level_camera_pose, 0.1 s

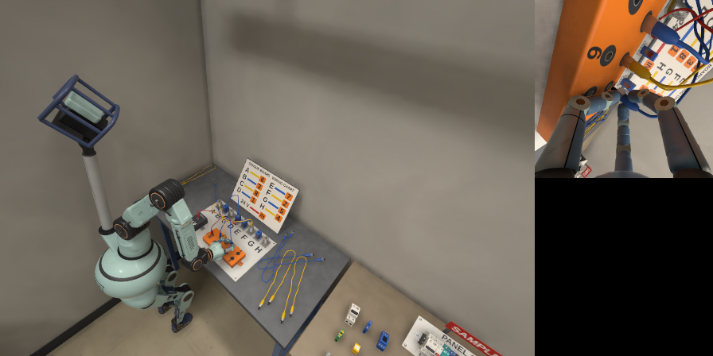R -114 1126 778, 60 43 67, 28 -90 33, 13, tips 0 -15 146, 13 8 147, -12 6 146. Base. Camera 1191, 5 64 77, 100 -7 0
R472781445560543567528410533013t500500500i500500500m500500500 B500500500

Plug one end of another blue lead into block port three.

R471783444560543568528410533010t500486499i491498496m508499497
